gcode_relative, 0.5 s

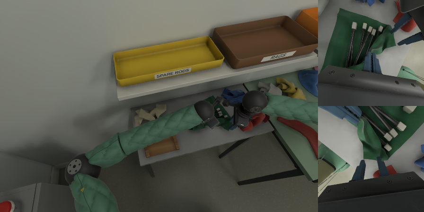R 658 -207 34, -1 5 -100, 87 -48 -3, 34. L 703 -108 43, 15 -47 -87, -95 -30 0, 2. Base. Camera 417 211 748, 52 -9 -85, -21 -98 -3

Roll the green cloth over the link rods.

T1 G91 G1 X-0.6 Y-0.1 Z2.1 A0.0 B0.0 C-2.8 S33.7
T2 G91 G1 X0.0 Y0.0 Z0.0 A0.0 B0.0 C0.0 S0.0
